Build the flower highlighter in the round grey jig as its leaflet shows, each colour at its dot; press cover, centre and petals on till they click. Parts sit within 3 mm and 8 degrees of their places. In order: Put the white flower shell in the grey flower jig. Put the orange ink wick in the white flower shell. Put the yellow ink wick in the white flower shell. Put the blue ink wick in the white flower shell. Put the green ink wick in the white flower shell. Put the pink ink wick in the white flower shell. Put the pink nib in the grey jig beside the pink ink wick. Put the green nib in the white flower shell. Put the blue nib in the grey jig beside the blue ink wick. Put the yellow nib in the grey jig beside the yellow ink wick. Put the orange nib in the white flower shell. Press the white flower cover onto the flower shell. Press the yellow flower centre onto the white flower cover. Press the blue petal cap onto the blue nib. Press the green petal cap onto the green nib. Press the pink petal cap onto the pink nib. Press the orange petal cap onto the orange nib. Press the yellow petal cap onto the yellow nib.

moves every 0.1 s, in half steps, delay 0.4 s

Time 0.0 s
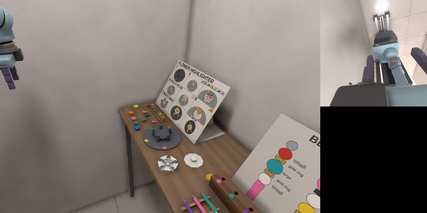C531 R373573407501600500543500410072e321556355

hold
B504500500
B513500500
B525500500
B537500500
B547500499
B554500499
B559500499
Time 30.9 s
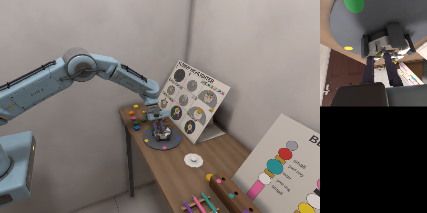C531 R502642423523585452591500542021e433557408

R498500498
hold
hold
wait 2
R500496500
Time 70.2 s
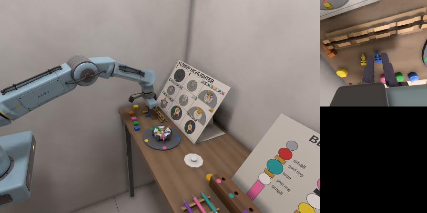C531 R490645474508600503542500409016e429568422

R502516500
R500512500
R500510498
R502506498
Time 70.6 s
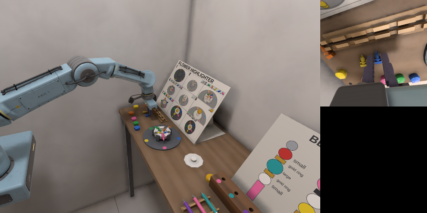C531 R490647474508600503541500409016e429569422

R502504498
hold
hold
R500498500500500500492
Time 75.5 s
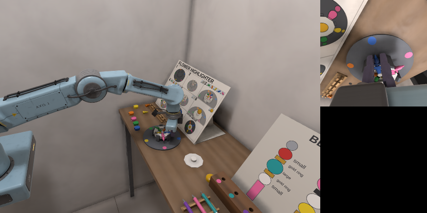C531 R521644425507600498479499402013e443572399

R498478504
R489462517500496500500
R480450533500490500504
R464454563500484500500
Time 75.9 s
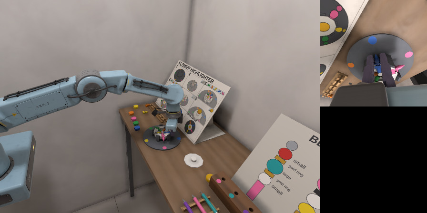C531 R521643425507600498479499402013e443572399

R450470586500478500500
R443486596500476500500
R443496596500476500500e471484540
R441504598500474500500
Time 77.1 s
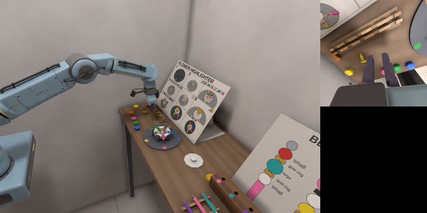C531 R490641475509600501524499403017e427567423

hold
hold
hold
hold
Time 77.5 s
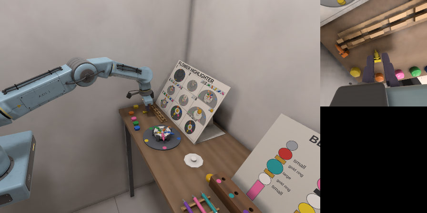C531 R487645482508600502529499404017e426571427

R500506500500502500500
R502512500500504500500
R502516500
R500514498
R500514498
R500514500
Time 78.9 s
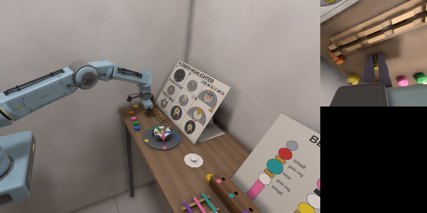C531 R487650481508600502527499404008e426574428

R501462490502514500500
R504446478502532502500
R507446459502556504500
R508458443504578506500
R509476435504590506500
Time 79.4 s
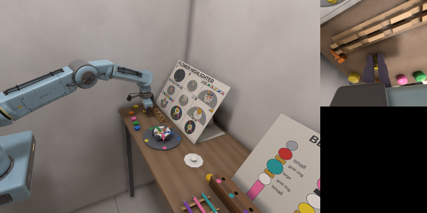C531 R487648481508600502525500403008e426570427

R511488431502596506500
R511498431502596506500
R511498431500596506500
R511500431500596506500
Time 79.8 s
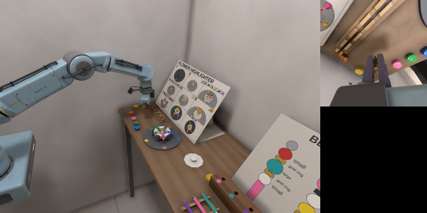C531 R488638473507600501487502401008e425562423

R509500433498596506500
R509498431498596504500
R509500433496596504500
R511500431496596504500e505494488
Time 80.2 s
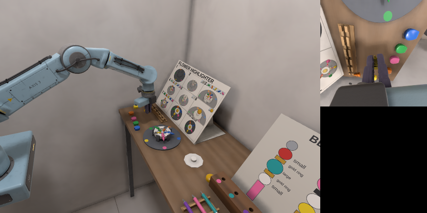C531 R491636458503600500424502435008e424555419

R511500433496594502500e505496490
R511500431494596502500e503498492
R509502433492592503500
R508508441492582503500
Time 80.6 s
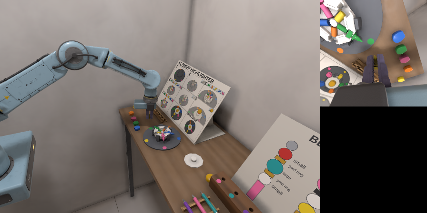C531 R493636442498600498400498505008e424552417

R507514451494568500500
R504514470496542500500
R503510486498520500500
R502506494500508500500
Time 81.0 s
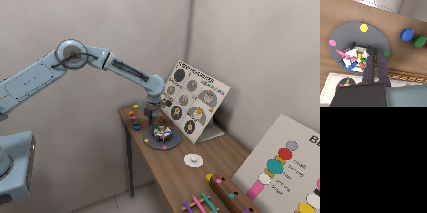C531 R495637426494600496434499575008e426553415

R500502498
hold
hold
R498504502500502496500
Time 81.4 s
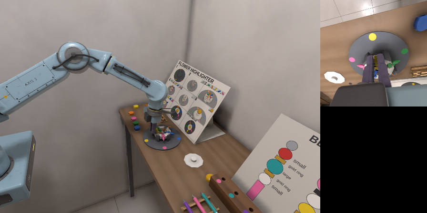C531 R496639420492600496458500591008e427554415

R496508502502504494500
R496508502502502496500
R500508500
R500508500
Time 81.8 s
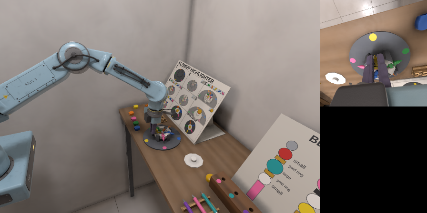C531 R496639420492600496458500591008e427554415

R500506500
hold
hold
hold
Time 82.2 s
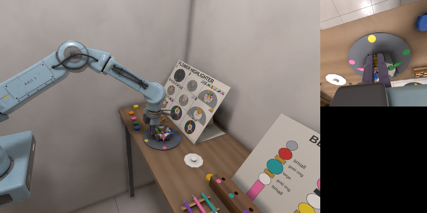C531 R496641420495600497460501592008e426554416

hold
R500504500
R500506500
R500508500
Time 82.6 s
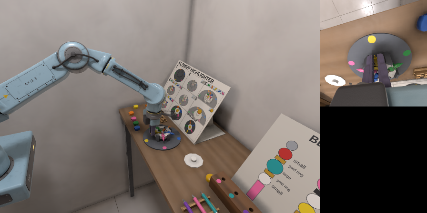C531 R496642420495600497460501591008e426554416

R500508500
R500508500
R500506500500500500505
hold
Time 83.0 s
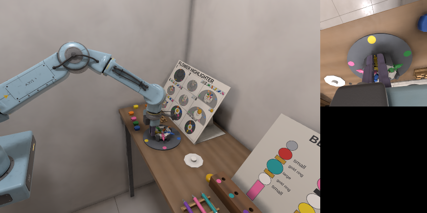C531 R496643420495600497460501591008e426555416

hold
hold
hold
R500498498
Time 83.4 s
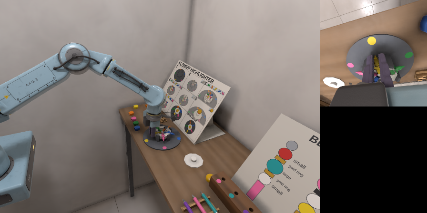C531 R496644420495600497460501591013e427555417

R502494498
R502488498
R500480502500498500500
R497464512502486498500
R496450526504468498510
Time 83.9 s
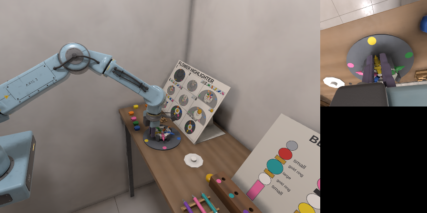C531 R496644420495600497460501591013e427555416

R493454547508442495500
R491468565510420493500
R487484575507408491500
R488494579507404489500
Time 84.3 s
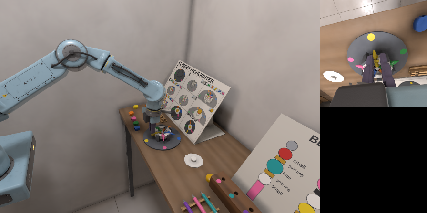C531 R495638422496600498452500588013e425552416

R486500579505404490500
R487500577505404488500
R488500579503404486500
R488500579503404484500
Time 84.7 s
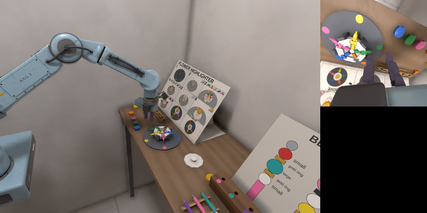C531 R493632436502600503410500544023e422546415

R486500581501404482500
R487500577499406480500
R486502579498406478500
R487502577496406478500
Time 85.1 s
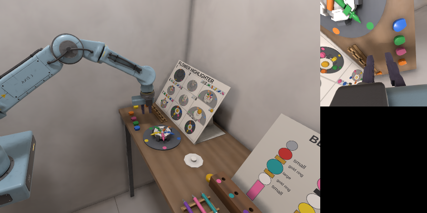C531 R490632454507599509405509472023e421546416

R488504579494404474500
R486512579494406474500
R485528577492408473500
R489542575490412473500
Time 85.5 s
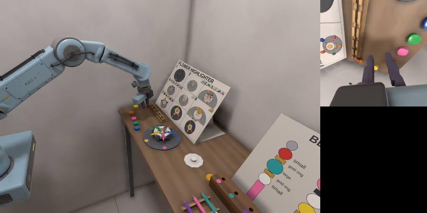C531 R487632471513598516450521416023e421548418

R489548567490422475500
R490544555492434476500
R494528534495458484500
R497514518497480492500
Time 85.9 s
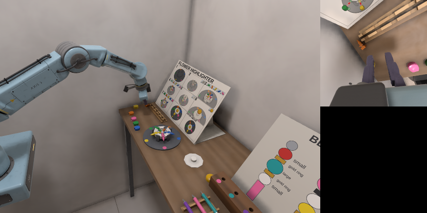C531 R484636489519596522523518404023e422555423

R498506506500494498500
hold
hold
hold
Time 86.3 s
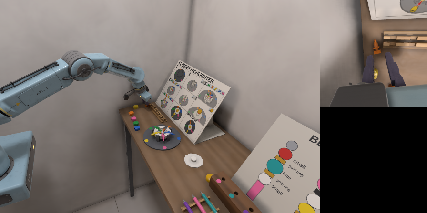C531 R482644499523594526562506422023e422565428

hold
R502504498
R502510498500500498500
R502514500
R500514500
R500514500
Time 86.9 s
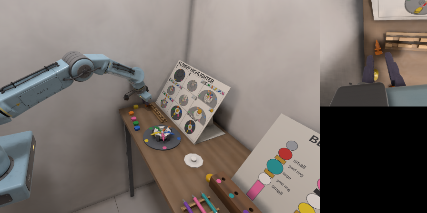C531 R482644499523594526563506423023e422566428

R500512500
R500510500
R502508498
hold
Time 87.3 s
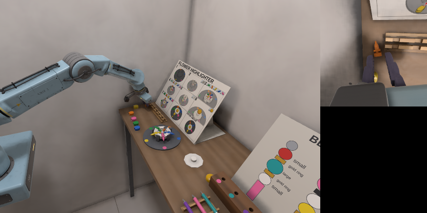C531 R483647499524594526563506423023e423567429

hold
hold
R500500500500500500490
hold
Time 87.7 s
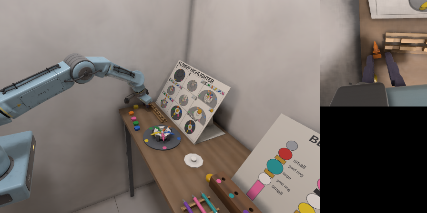C531 R483649499524594526563506423023e423568429

hold
hold
R500496500500500500495
R500486500
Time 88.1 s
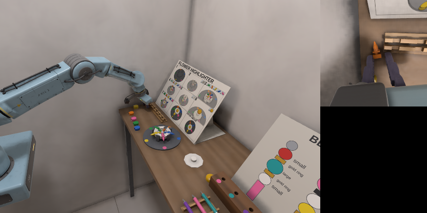C531 R483649499524594526563506423016e423568429

R500472494e499478488
R499460484e501464480
R498468468498500498500e498454476
R495492452496500496500
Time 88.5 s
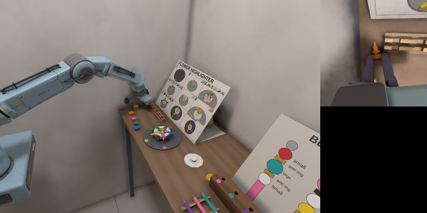C531 R483648499524594526563506422015e423568428

R494514446494500496500
R496528448494500496500
R497528462
R498520478
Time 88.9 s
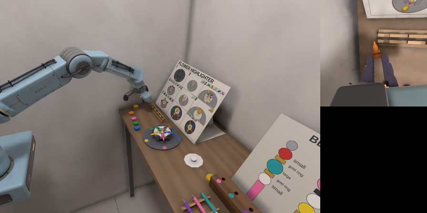C531 R482642494525594525563504423015e423561425

R499510490
R500510496
R500508498
hold
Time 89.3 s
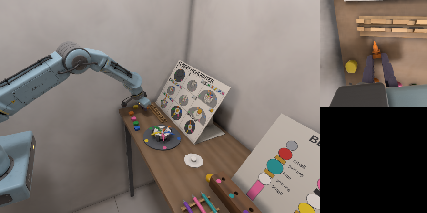C531 R482647484527594522563500423015e423555422

R500502502500500498510
R500502502500500498508
hold
hold
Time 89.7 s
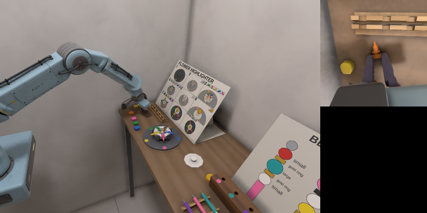C531 R482649483527594522563500423015e423556421

hold
R498500502
R498500506
R505500508
R515500511
R523500516
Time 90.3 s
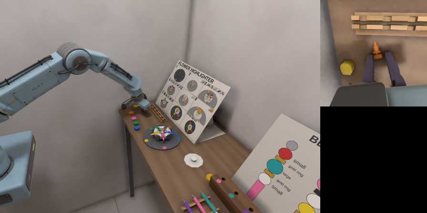C531 R482649483527594522563500423023e423556422

R523500516
R517502511
R508500505500500500500
hold
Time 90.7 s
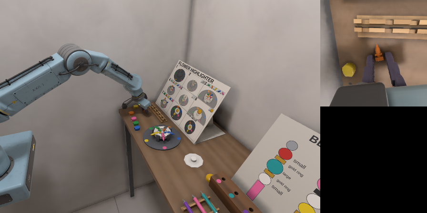C531 R483649485527594522563500422023e423558422

R500500502
hold
hold
R502500498500500500494
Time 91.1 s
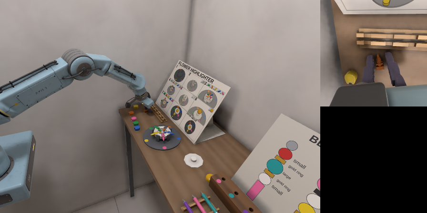C531 R487649488527594522563500422023e425562424

R504500494
R504502494
R504500496
hold
R502500498500502500488
R500500500
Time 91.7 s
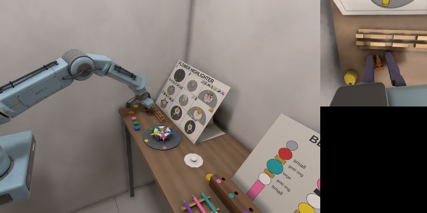C531 R487650487527594522563500422023e425562423

hold
hold
R500498500
R500492500500500500497
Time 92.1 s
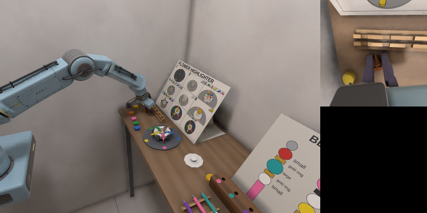C531 R488650487527594522563500422011e425562423

R502480496500498500500
R509460481498496500500
R519444463498492500500
R535446435500486500500
